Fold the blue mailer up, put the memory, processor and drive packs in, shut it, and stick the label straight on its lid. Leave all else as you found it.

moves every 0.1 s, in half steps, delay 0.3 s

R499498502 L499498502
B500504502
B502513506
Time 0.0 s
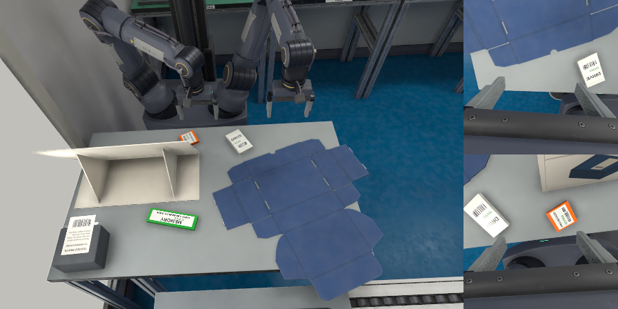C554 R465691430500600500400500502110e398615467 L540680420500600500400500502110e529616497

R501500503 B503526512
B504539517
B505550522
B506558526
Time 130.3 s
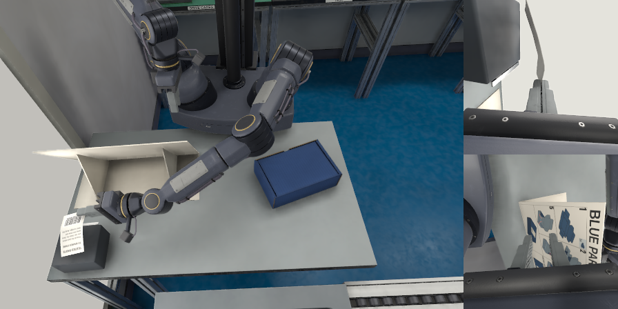C554 R454654406500598483498483402026e409578477 L387686339402517495483401499000e511650376

L516490500
hold
hold
L536490503
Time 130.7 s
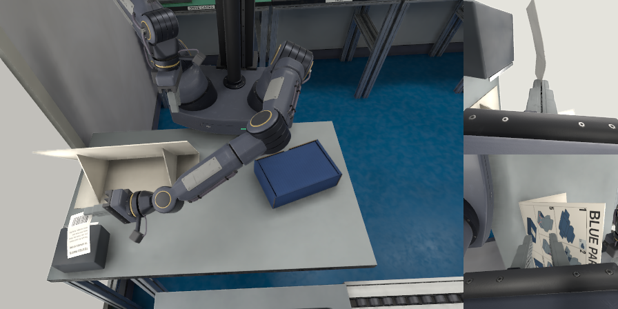C554 R454654406500598483498483402026e409578477 L395681337402517495483401499000e519645374

L571480504
L600472503
L611472506
L617470506
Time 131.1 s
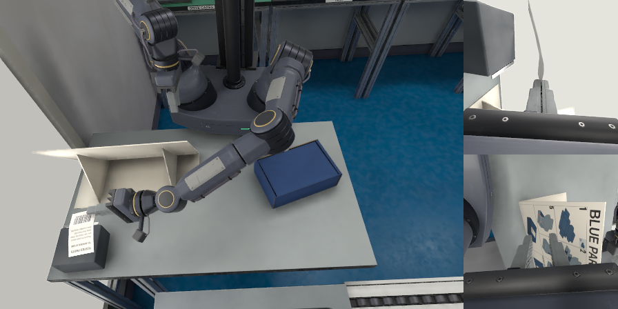C554 R454654406500598483498483402026e409578477 L402679337402517495483401499000e526643372

L617470506
L617470504
L615470505e592452525
L616470507e589450532
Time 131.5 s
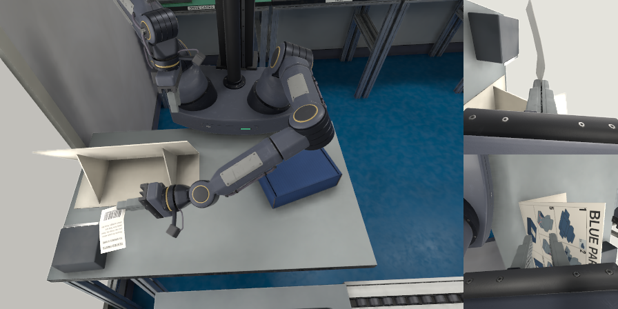C554 R454654406500598483498483402026e409578477 L425674338402517495483401499000e550636372

L614472509
L613476514502500501500
L613482522507498502500
L614486532510496506500
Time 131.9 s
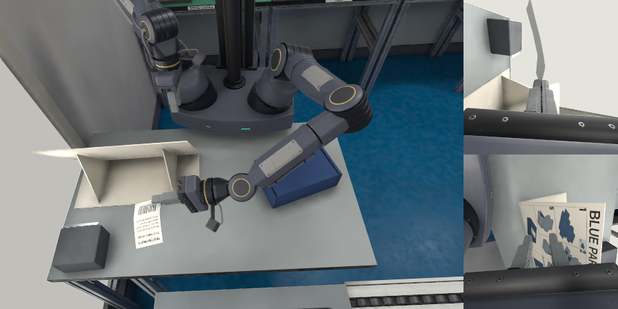C554 R454654406500598483498483402026e409577477 L449668339402517495483401499000e569627378

R507500502498500501503 L610492539512494507500
R541506498489494499500 L608500548515492509500
R579512494478490495500 L604506555517492510500
R610516492470486496500 L601510560520492511500
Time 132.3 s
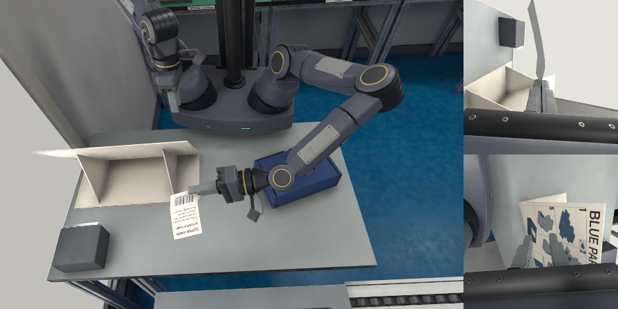C554 R455654406500598482498482402026e409577477 L473665345401514492486401492000e588622389

R622516493465484495500 L597512563521490511500
R630518492463484493500 L595514564521490511500
R628516493465484493500 L595512564521490511500
R628516493465482493500 L595512562521490511500
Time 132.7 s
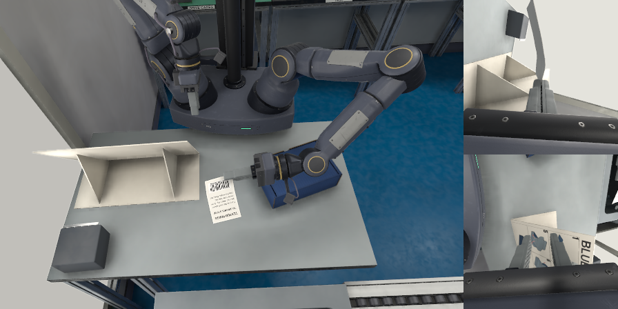C554 R475657404504593464506464407029e414574469 L494668357401509487494403478000e605621405

R628516493463482493500 L595514564520490511500
R631516494463482491500 L596514566520490511500
R628514493464484491500e630500468 L595514564521490511500
R627516489465484493500 L595514562521490511500
